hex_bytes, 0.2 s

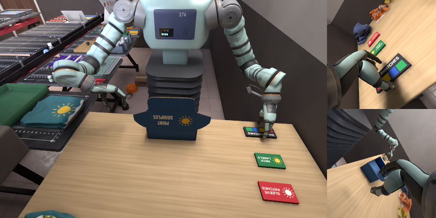R -193 420 526, 25 96 -10, 96 -23 13, 44, tips 13 11 105, 18 68 105, 3 68 105. L 389 534 492, 0 100 -1, 12 1 99, 45, tips 13 0 104, 13 -79 105, 5 -36 63. Base. Camera 562, -2 64 76, 100 3 0

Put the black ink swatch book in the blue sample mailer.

80080080080080080072280080080080080080080080080080480989E800800800721800800800800800800800800800800800800
